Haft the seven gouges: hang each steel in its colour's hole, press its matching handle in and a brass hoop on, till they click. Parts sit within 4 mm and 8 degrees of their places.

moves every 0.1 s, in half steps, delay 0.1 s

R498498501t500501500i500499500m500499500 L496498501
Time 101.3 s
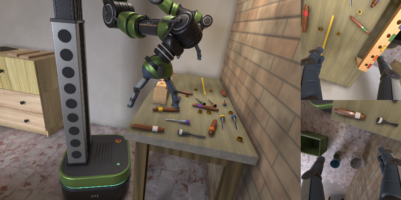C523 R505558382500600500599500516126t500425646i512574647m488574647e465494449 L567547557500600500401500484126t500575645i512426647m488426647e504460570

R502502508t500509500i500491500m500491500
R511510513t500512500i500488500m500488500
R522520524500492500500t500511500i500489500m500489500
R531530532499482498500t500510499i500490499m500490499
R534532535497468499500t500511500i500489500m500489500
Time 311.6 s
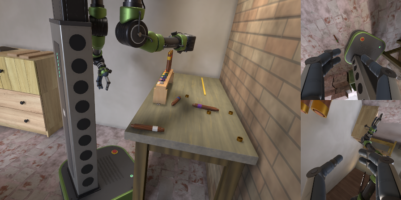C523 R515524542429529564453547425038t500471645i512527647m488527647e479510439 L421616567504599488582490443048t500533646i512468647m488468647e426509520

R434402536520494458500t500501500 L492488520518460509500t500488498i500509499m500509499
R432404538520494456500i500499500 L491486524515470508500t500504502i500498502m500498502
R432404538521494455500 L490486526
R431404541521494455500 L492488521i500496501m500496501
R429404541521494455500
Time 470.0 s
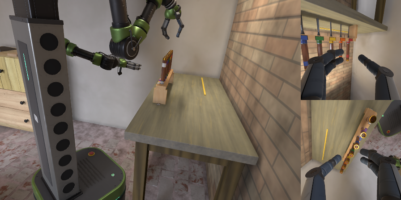C523 R531511519515597521406520471047t500467646i512531647m488531647e471526457 L481569560590519538462496592036t500527646i512474646m488475647e358525518

R511462515
hold
hold
hold
hold
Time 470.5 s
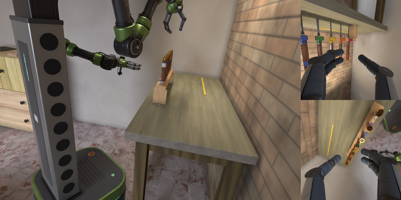C523 R533504522518595525407525472049t500466646i512532647m488533647e475524462 L481569560590519538462496592036t500527646i512474646m488475647e358525518

hold
hold
hold
hold
hold
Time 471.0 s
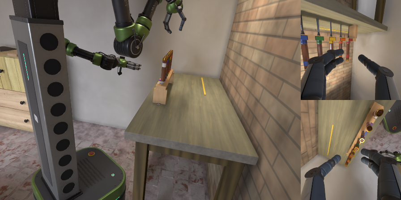C523 R533504522518595525407525472049t500466646i512532647m488533647e475524462 L481569560590519538462496592036t500527646i512474646m488475647e358525518

hold
hold
hold
hold
hold
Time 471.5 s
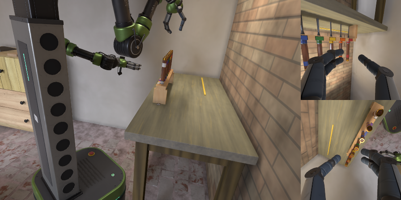C523 R533504522518595525407525472049t500466646i512532647m488533647e475524462 L481569560590519538462496592036t500527646i512474646m488475647e358525518

done
